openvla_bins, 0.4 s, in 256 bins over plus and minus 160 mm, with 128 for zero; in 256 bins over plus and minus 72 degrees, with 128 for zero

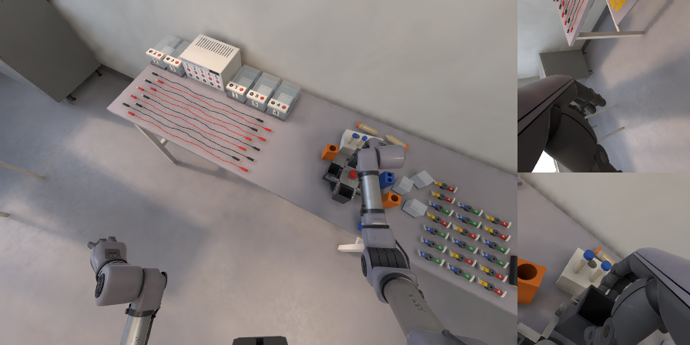R 433 -70 837, 0 36 93, 44 -84 33, 41, tips 16 18 124, 23 74 125, 5 74 125, -12 43 56, -28 40 51. L -449 276 595, -68 57 46, 24 77 -59, 96, tips 15 12 123, 26 -105 124, 5 -106 125, -16 -106 122, -40 -102 103. Base. Camera 916, 0 -36 -93

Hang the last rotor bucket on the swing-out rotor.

128 141 160 128 128 128 69 128 128 128 128 128 128 128 128 128 128 128 128 128 128 128 128 128 128 128 128 128 255 128 128 128 128 128 128 128 128 128 128 128 128 128 128 128 128 128 128
